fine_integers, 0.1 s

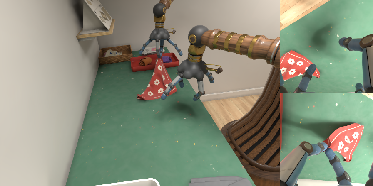R 694 -275 181, 6 13 -99, 41 90 14, 0, tips 0 -10 179, 141 0 160, -1 9 176, -140 0 160. L 625 160 149, 6 -16 -98, -33 93 -17, 90, tips 0 55 179, 139 0 161, 0 -55 179, -140 0 160. Base. Camera 867 926 644, 0 -85 -52, -99 7 -10
69450,-27499,18099,6543,30369,2159,0,0,-1012,17871,14059,27,16031,-60,887,17635,-14023,23,16049,62486,15987,14857,-5222,30511,-2664,8978,0,5476,17899,13946,21,16081,-6,-5462,17876,-14041,-8,16035,0,0,0

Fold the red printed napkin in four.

70351,-28456,18098,6548,30346,2137,49,0,-552,17633,14054,27,16039,-43,-67,17055,-13951,24,16037,62482,15992,14860,-5220,30513,-2664,8959,0,5484,17897,14005,21,16028,-7,-5439,17878,-13986,-8,16003,5,15,1
